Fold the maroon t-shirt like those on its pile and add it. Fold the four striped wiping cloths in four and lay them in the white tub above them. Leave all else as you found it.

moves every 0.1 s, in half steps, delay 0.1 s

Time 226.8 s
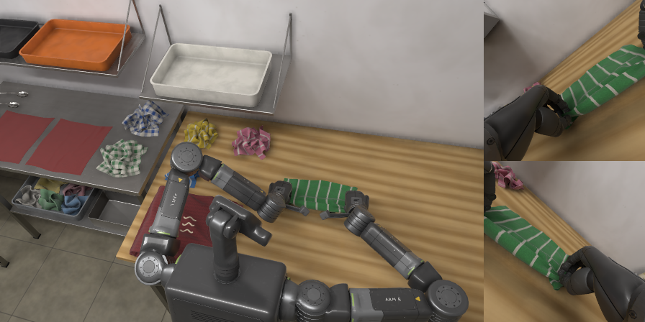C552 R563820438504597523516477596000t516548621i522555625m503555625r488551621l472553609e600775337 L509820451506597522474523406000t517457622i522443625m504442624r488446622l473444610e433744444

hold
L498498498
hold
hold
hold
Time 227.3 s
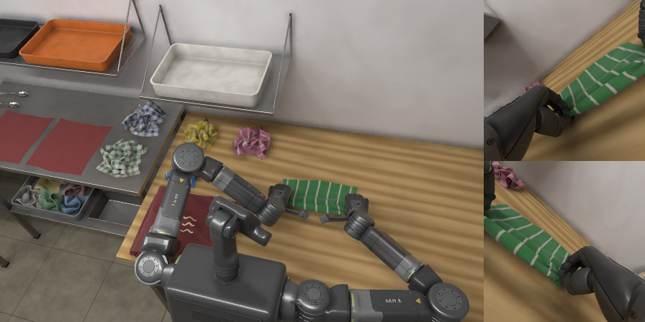C552 R563821437504597523517476596000t516549621i522555625m503555625r488551621l472553609e600775336 L509821450506597523474523406000t517457622i522443625m504442624r488446622l473444610e434744444

hold
hold
R500498500
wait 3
R498484498 L498484500
R498468500 L498470500
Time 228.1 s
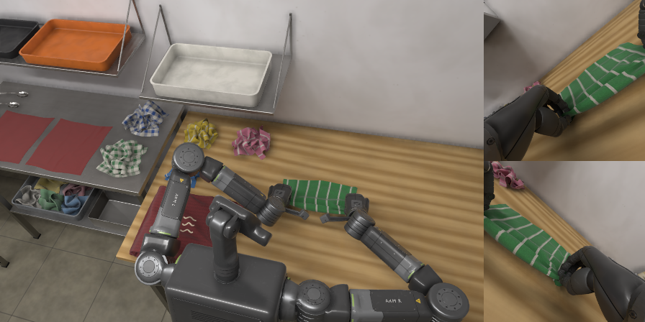C552 R563821437504597523517476596000t516549621i522555625m503555625r488551621l472553609e600775336 L509821451506597523474523406000t517457622i522443625m504442624r488446622l473444610e434744444

R500448502 L500450504502498500500
R500436506 L502438506e486462488
R504430510500502500500 L504428510
R504426514 L506426514500498498500
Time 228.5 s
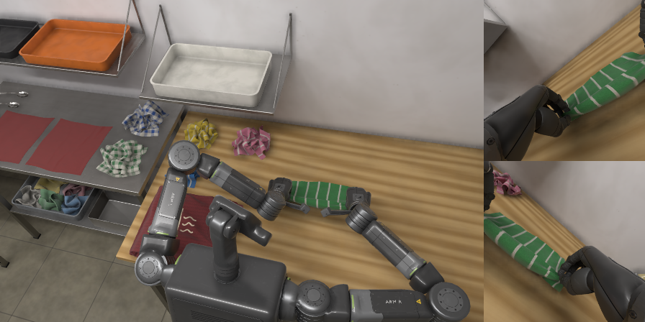C552 R564809439504597523517476596000t516549621i522555625m503555625r488551621l472553609e600773337 L509809452506597523475524406000t517457622i522443625m504442624r488446622l473444610e431737442

R506424518502502498500 L508426518
R510422526504502498500 L510422524502498498500e486468486
R516420534504502498500e500478532 L514418534506498498500
R519418544506502498500e497474540 L519418544508498498500
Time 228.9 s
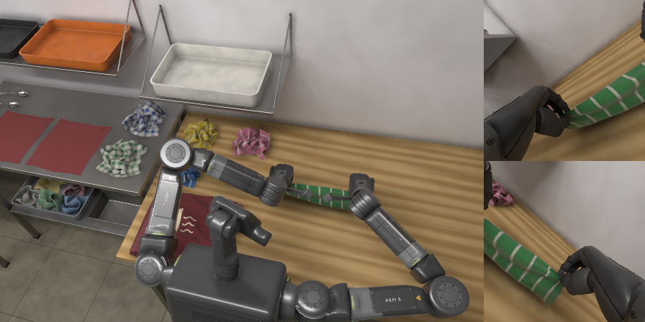C552 R566795444505597525518475595000t516549621i522555625m503555625r488551621l472553609e600770343 L512795457507597525476526406000t517457622i522443625m504442624r488446622l473444610e428731439

R523428554508502498500 L523430554506498498500
R525450560508502498500 L525450560506498498500
R529468572508502498500 L529468572508498498500
R533480578510502498500 L533480578510500498500
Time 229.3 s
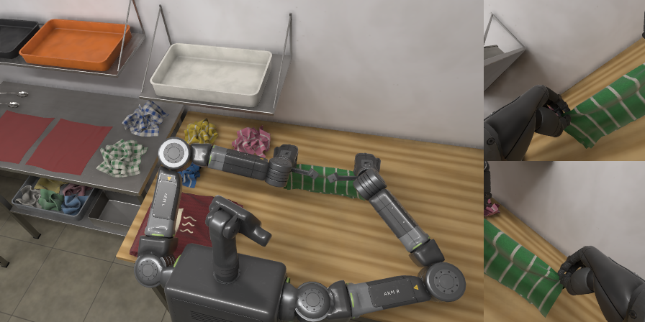C552 R571784456506595529519470593000t516549621i522555625m503555625r488551621l472553609e599767352 L517784469507595529478530407000t517457622i522443625m504442624r488446622l473444610e429730438

R533486584510500498500 L533488584510500496500e528522504
R533488588510500498500e487498556 L533490586512500496500e530524502
R531494584510500496500e487498554 L531494584512500496500e532528504
R529498576510500496500e485500552 L527500578510500496500
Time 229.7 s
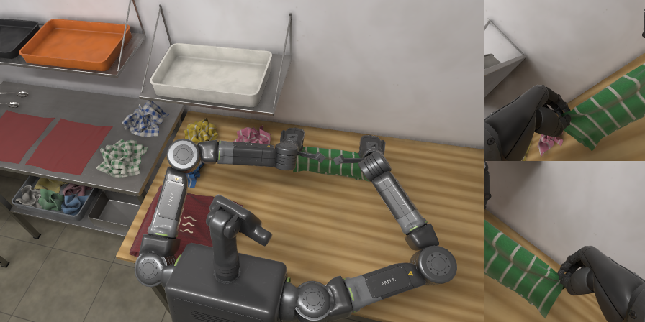C552 R578782474507593535519464592000t516549621i522555625m503555625r488551621l472553609e597767363 L524782487508593535478536409000t517457622i522443625m504442624r488446622l473444610e435735439

R525506568510500496500e485506548 L523506570508500496500e530548514
R521508562510500498500e490504526 L521508562508500498500e526562518
R513512548e488510534 L515512548506500498500e520564518
R508508534504500498500e490512526 L510512532506500498500e514552514
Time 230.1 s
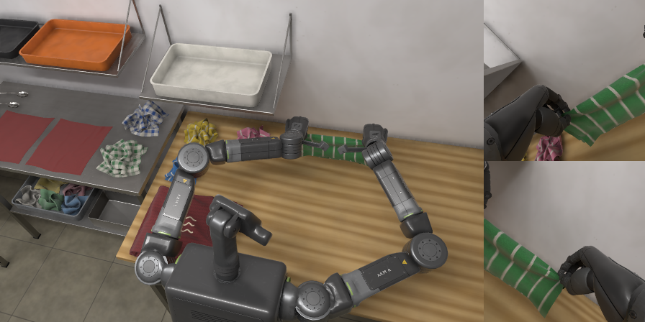C552 R583784487508591540518459590000t516549621i522555625m503555625r488551621l472553609e595768371 L529784500509591539479540411000t517457622i522443625m504442624r488446622l473444610e440745442

R502504518 L502504516
L498500504
R498496498502502500500
hold
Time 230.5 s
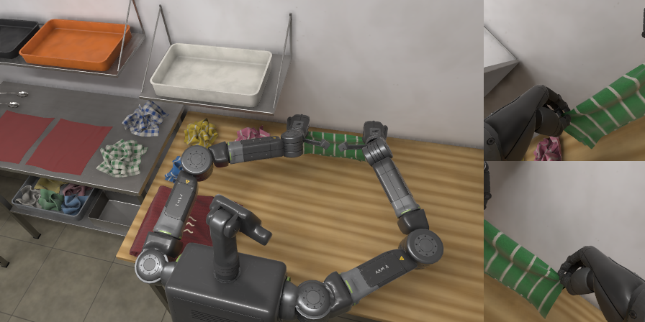C552 R583785489508591541518458589000t516549621i522555625m503555625r488551621l472553609e594769373 L529785502510591541479542412000t517457622i522443625m504442624r488446622l473444610e440748443

R498498498
hold
hold
hold
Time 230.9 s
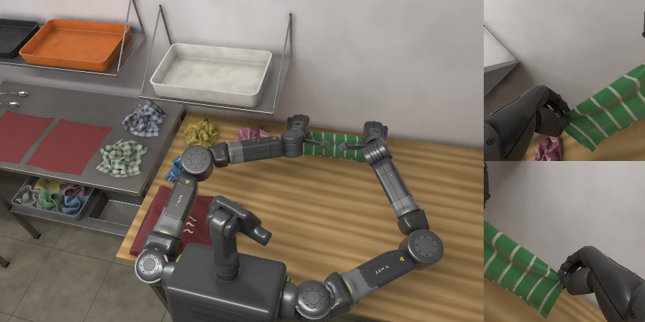C552 R583785489508591541519458589000t516549621i522555625m503555625r488551621l472553609e594769372 L529785502510591541479542412000t517457622i522443625m504442624r488446622l473444610e440749443

R496496498
hold
R496496498
hold
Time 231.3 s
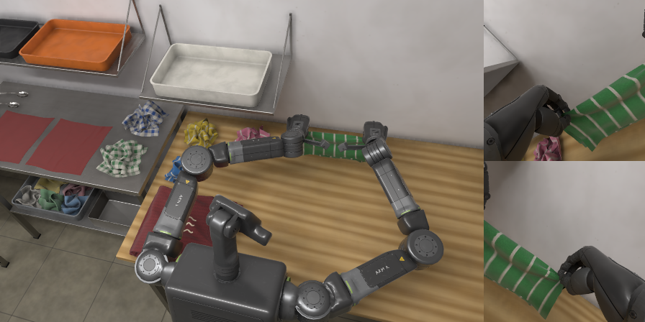C552 R583785489508591541519458589000t516549621i522555625m503555625r488551621l472553609e594769372 L529785502510591541479542412000t517457622i522443625m504442624r488446622l473444610e440748443

hold
hold
hold
hold
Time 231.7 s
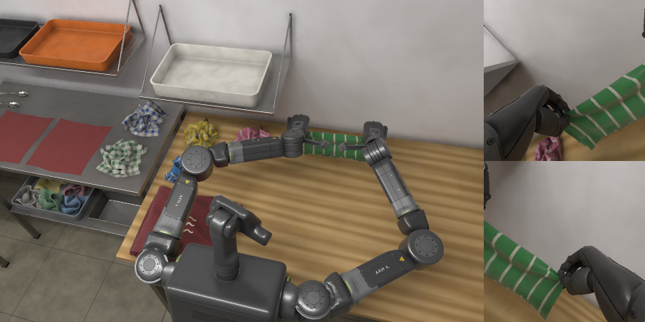C552 R583785489508591541519458589000t516549621i522555625m503555625r488551621l472553609e594769372 L529785502510591541479542412000t517457622i522443625m504442624r488446622l473444610e440748443

R496508496 L498510498
R496522496 L496522496e500526508
R496538492 L496538492e496540512
R494546488 L492546488
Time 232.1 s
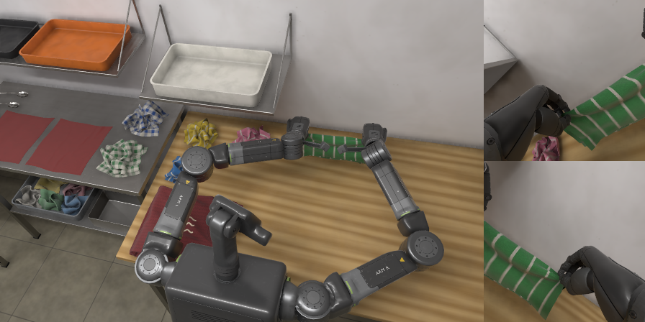C552 R583790488508591541519458589000t516549621i522555625m503555625r488551621l472553609e594771372 L529789502510591541479542412000t517457622i522443625m504442624r488446622l473444610e440752445

R490546478 L490546478
R484544468 L486544468
R483538456 L481540456
R479534446 L477536446
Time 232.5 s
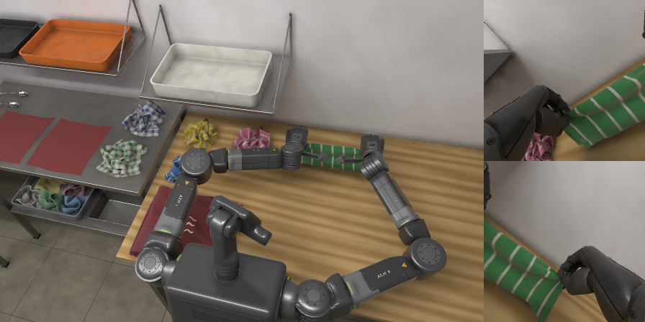C552 R581799483508591541519458589000t516549621i522555625m503555625r488551621l472553609e596774366 L527799496510591541479542412000t517457622i522443625m504442624r488446622l473444610e437757447

R477528438498500500500 L475528438498500500500
R473520434496500500500 L475522436496500502500e484496504
R473516432492500502500 L473516432492500502500
R471514432492498502500e509492454 L473514430492500502500
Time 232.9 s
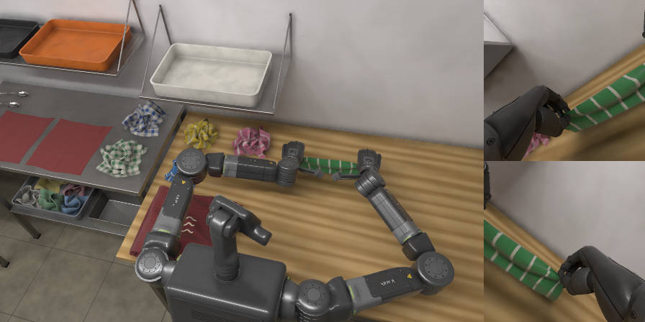C552 R576804470508592539519460590000t515549621i522555625m503555625r488551621l472553609e599776356 L522804483510592539478540411000t517457622i522443625m504442624r488446622l473444610e433756448

R473518432492498502500 L473516432492500502500
R473520436492498502500 L475522436492502502500
R475528438492498502500 L475528438492502502500e494508504
R477532440492498502500 L475534440492502502500e498508502
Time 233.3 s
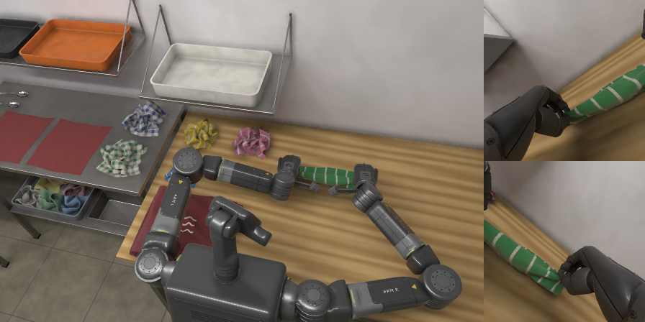C552 R572808457507593535518464592000t515549621i522555625m503555625r488551621l472553609e600775347 L518808470509593534477535409000t517457622i522443625m504442624r488446622l473444610e431757449

R477534442492498502500 L477534444492502504500
R479532446492498502500 L479532448492502502500
R479532452492498502500 L479530450494502502500
R483526458492498500500 L481528456494502502500
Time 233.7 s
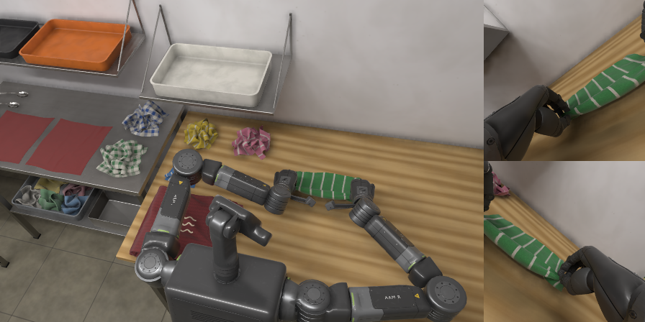C552 R568816446505595530517469594000t515549621i522555625m503555625r488551621l472553609e600776340 L514815459508595530476531408000t517457622i522443625m504442624r488446622l473444610e431760449

R483524460494498500500 L485526460494502502500
R487522464494498500500 L487522464494502502500e506508500
R488518472494498502500 L488516472494502502500
R490512480 L490510480
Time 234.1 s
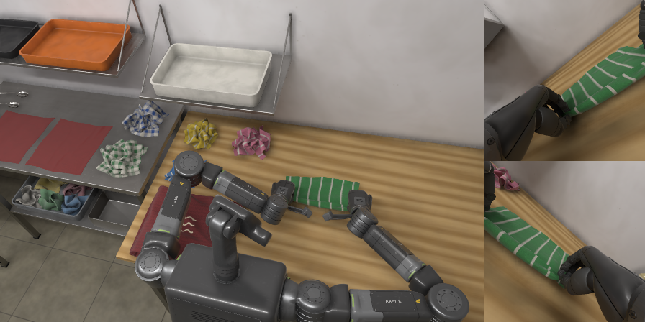C552 R565820439504596526516473595000t515549621i522555625m503555625r488551621l472553609e600776335 L511820452508596526474527407000t517457622i522443625m504442624r488446622l473444610e431762449

L494506490
R496500496
hold
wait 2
R498496496 L496498496t500488496i499510497m501504499
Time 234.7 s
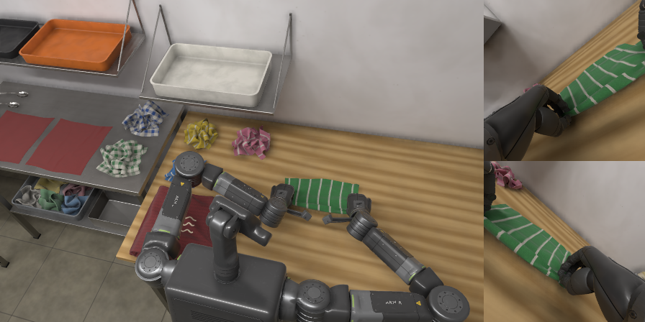C552 R565821438504597525516474595000t515549621i522555625m503555625r488551621l472553609e600776335 L511821451507597525474526407000t517457622i522443625m504442624r488446622l473444610e431763449

R496496494t501504498i499494498m501497499r500502500l500502500 L496496494t500489496i499509497m501503499
R496496492t500494502i499500500m501501500r500506500l500506500 L496496492t500493498i499507498m500502500r500499500l500499500
R496496490t500487503i499503500m501503500r500508500l500506500 L496496492t499503500i499501499m500499500r500495500l500495500
R496498490t499483503i500506500m500508500r500508500l500509500 L496498492t498510502i500496500m500496500r500492500l499492500
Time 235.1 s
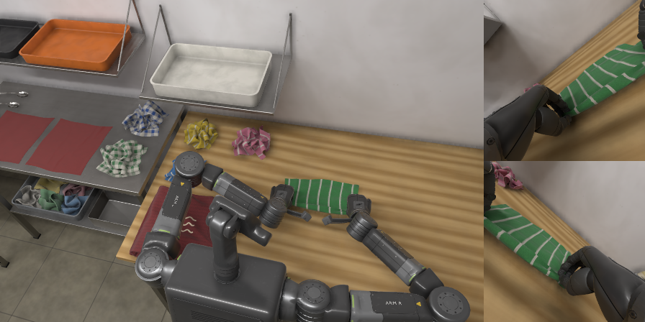C552 R564821437504597525516474595000t515544622i521556625m504556625r488556621l472558609e600776333 L511821450507597525474526407000t516458622i521443625m504442625r488445622l473443610e431763449

R496498492t500489503i500503501m500504501r500504500l500504500 L496498492i500496500m500498500r500494500l500494500
R496498492t500491501i500507501m500507501r500507500l500507500 L496498492t499512502i500492501m500494501r500493500l500493500
R496496492t500497500i499503500m500503500r500504500l500504500 L496496490t500505501i500497501m500498501r500497500l500497500
R494488490498496500500t500495500i500506500m500506500r500507500l500507500 L494490488498502500500t500506500i500494500m500494500r500494500l500494500
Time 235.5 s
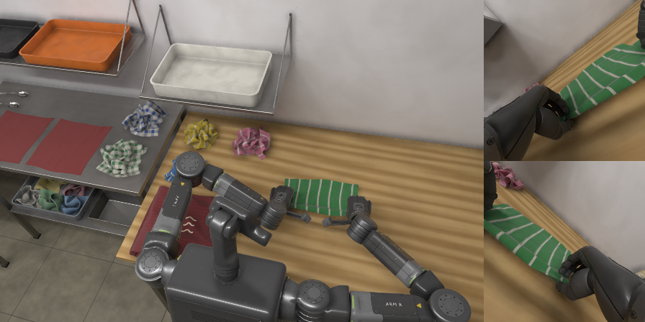C552 R564821435504597525516474595018t515530624i521563625m504564626r488564621l472565609e600776332 L510821448507597525474526407018t515470624i521437626m504437626r488437622l472434610e432763449

R494482488498494500500t500499500i500501500m500501500r500501500l500502500 L494484488498506502500t500501500i500499500m500498500r500498500l500498500
R496476488496492500500t500494500i500505500m500505500r500505500l500505500 L494478488496508502500t500505500i500495500m500494500r500494500l500494500
R496474490496492500500t500498500i500502500m500501500r500501500l500502500 L496474490496508500500t500502500i500498500m500498500r500498500l500498500
R498472494496492500500t500494500i500506500m500506500r500506500l500506500 L496472494496508500500t500506500i500494500m500495500r500494500l500494500
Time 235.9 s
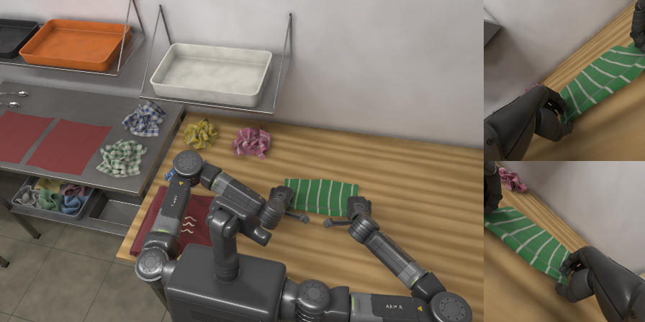C552 R564818433503597523512477597026t515526624i521567625m504568625r488568621l472570609e600774330 L510818446507597522470524408026t515473624i521433626m504432625r488432622l472429610e430761450

R498470496496490500500t500498500i500502500m500501500r500502500l500502500 L498470496496510502500t500502500i500499500m500499500r500499500l500499500e486478500
R498468498494488500500t500494500i500506500m500506500r500506500l500506500 L498468498496514502500t500506500i500494500m500494500r500495500l500495500e480476500
R498464500494484500500t500498500i500502500m500501500r500501500l500501500 L498464500494516502500t500502500i500499500m500498500r500499500l500499500
R498460502494482500500t500494500i500506500m500506500r500506500l500506500 L498460502494518502500t500506500i500494500m500494500r500494500l500494500
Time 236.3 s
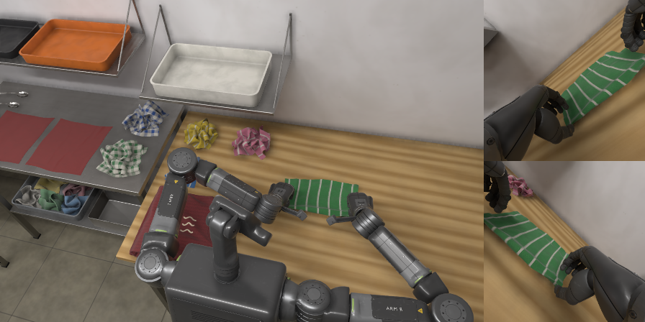C552 R564812433501598520504480598036t515522624i521572625m504572625r488573621l472575610e600773330 L510812446508598519461520410035t515478624i521428626m504428625r488428622l472426610e426757450

R500460504494482500500r500504500 L498460504494516502500
R498472502 L498472502496510502500
L498488502498504500500
hold
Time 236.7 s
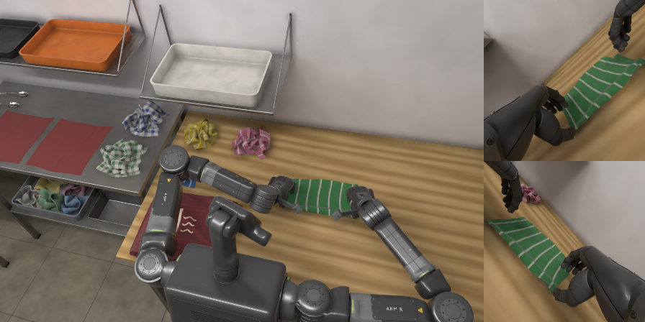C552 R564807433499599517496483598044t515518624i521576625m504576625r487577621l472579610e600773331 L510807446508599515454517413043t514482624i521424626m504424625r488423622l472421610e422755450

R498498500500500500500 L498498498
hold
R498498502500496500500l501499500 L498498502500504500500
R500498508498490500500 L500498508500510500500
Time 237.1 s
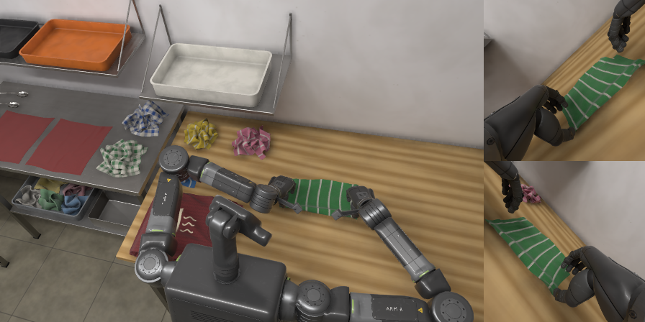C552 R564807433499599517495483598044t515518624i521576625m504576625r487577621l472579610e600773331 L510807446508599515454517413043t514482624i521424626m504424626r488423622l472421610e421755450

R500498516498480500500t500501500i500499500m500499500r500499500 L502498516500520502500t501500500i500501500m500501500r500501500l500501500
R502498526498470498500 L504498524498530502500
R502498532498464498500t500503500i500498500l500499500 L504500528498536502500t500499500e458508505
R502498534496464498500t500501500i500499500m500499500 L504500532496538502500t500499500m500501500r500501500e460508503
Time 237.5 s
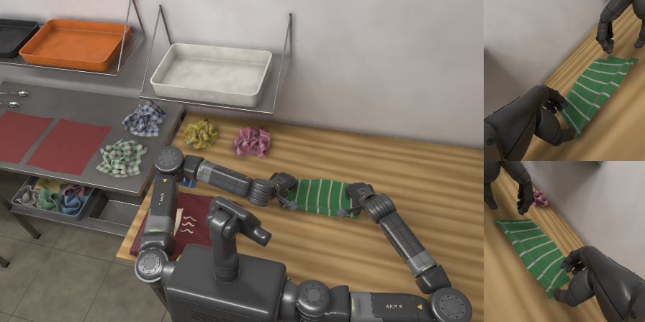C552 R564807438497599515477485596042t515519624i521575625m504575625r488576621l473578610e600773336 L511807451509599512438515423042t515482624i521425626m504425625r488424622l472422610e415756451

R502500532496464498500t500503500i500498500m500499500r500499500 L506502530498538502500i500501500m500501500r500501500l500501500
R504500532498464498500t501500500i500499500e499498548 L506500530498538502500t500499500
R504502532498462498500t500501500m500499500r500499500l500499500e499496548 L506502530498538502500t500497500i500502500m500501500r500501500l500502500
R504502534498462498500r500499500e497500556 L506502532498538502500t500499500i500501500
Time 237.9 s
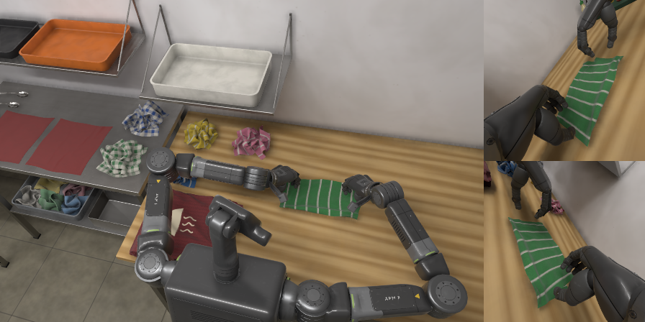C552 R565808444495599511454487588039t515520624i521574625m504574625r488575622l473577610e600773344 L512808457510599508420513441040t515481624i521426626m504426625r488425622l472423610e409758451

R502502534496462498500i500499500m500499500r500499500l500498500 L506502530498538502500t500498500i500502500m500501500r500502500
R502504534496462498500m500499500r500499500 L506502530498538502500t500499500i500501500
R502504534498462498500t500501500m500499500r500499500 L506504530498538502500m500501500l500501500
R504506534498462496500 L506508530498538504500
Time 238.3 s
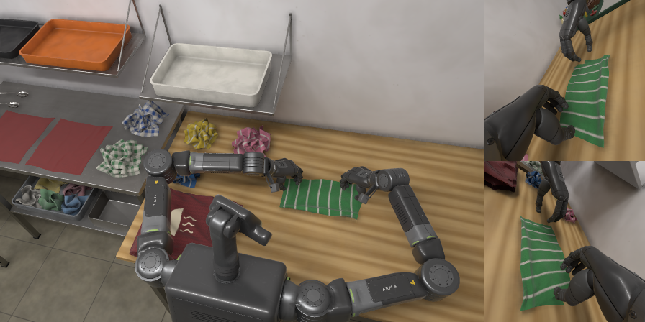C552 R566809451493599507433490573038t515520624i521573625m504573625r488574621l473575610e599774356 L514809463509599503408510463037t515479624i521428626m504427625r488427622l472424610e407762452

R504508534498462496500t500503500i500498500m500499500r500499500l500499500 L506510530500538504500m500501500
R501512536498462496500t500501500i500499500 L506512530500538504500
R501516536498462496500t500503500i500498500m500499500r500499500 L506516532502538504500t500499500i500501500m500501500r500501500l500501500e528530502
R502518534498462496500t500499500i500499500 L506518532500538504500e534530500
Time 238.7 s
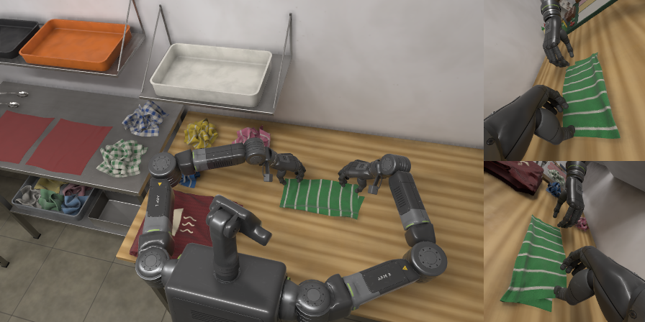C552 R566812459494600504416493554035t515522625i521571625m504572625r488573621l473575610e595776370 L515812469507600501401507487036t515479624i521428626m504428625r488427622l472425610e411767452

R502520534498462494500t500501500m500499500r500499500l500499500 L508520530500538504500t500497500i500502500r500501500
R501524536498462494500t500499500 L506524530500538504500t500499500i500501500m500501500
R502522532498466496500 L506524526502534504500
R500516524498474496500 L504518522502526502500
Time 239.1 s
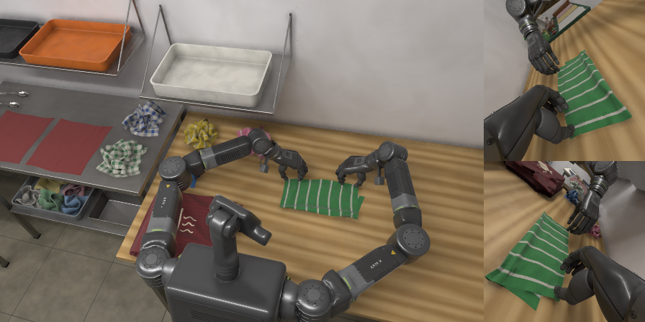C552 R567817466496600501405495531034t515522625i521571625m504571625r488572621l473574610e587777385 L517817475504600499401504512033t515477624i521429626m504429625r488428622l472426610e419774452

R498508514500482498500 L502508512502518500500
hold
R498498500
L498498498
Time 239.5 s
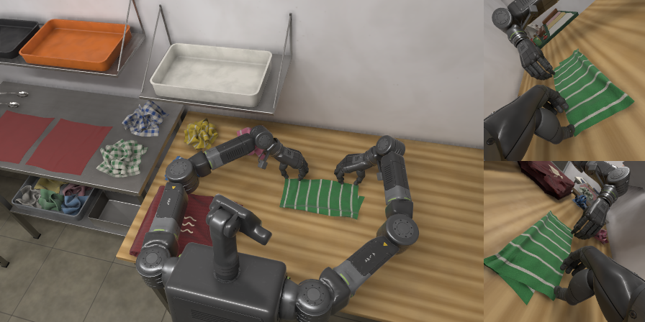C552 R567818468496600501403496523034t515522625i521571625m504571625r488572621l473574610e584777389 L517818477504600499402504520034t515477624i521429626m504429625r488428622l472426610e422775452

hold
hold
hold
R498508498 L498508498
R498518498 L498518498
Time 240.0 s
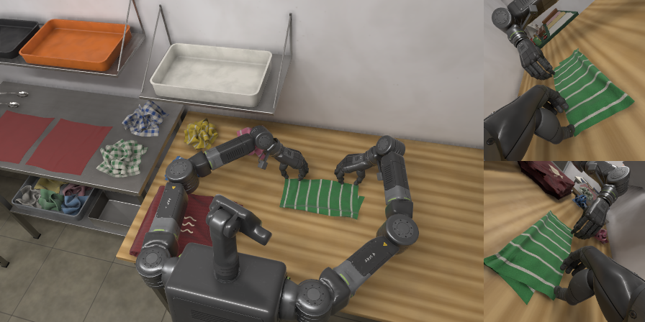C552 R567818468496600501403496523034t515522625i521571625m504571625r488572621l473574610e584778389 L517818477504600499402504520034t515477624i521429626m504429625r488428622l472426610e422776452

R498522498 L496524498
R498518498 L498518500
R496512498 L498512500
R498508498t500503500i500498500m500498500r500498500l500498500 L498508498t500498500i500502500m500502500r500503500l500502500
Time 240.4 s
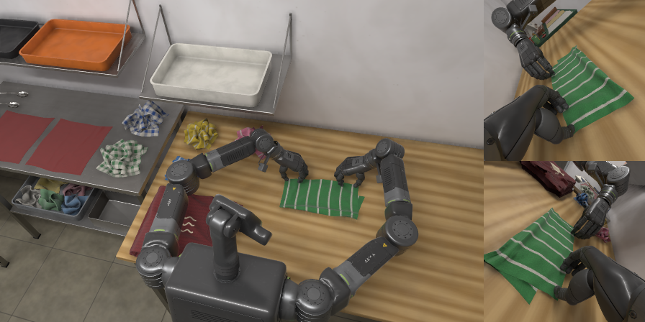C552 R567823468496600501403496523034t515522625i521571625m504571625r488572621l473574610e584780389 L517823477504600499402504520034t515477624i521429626m504429625r488428622l472426610e423778452

R496504498t500507499i500497500r500494500l500494500 Lt500494499i500504499r500507500l500507500
R494504500t501514497i500493499m500497499r500494500 L500506498t501488497i500507498m500503499
Rt502521494i500490497m500495498r500494500l500495500 L504504498t502481495i500510497m500505498r500505500l501506500
R494502502t502519494i500490497m500494498l500496500 L504504498t502482495i500509498
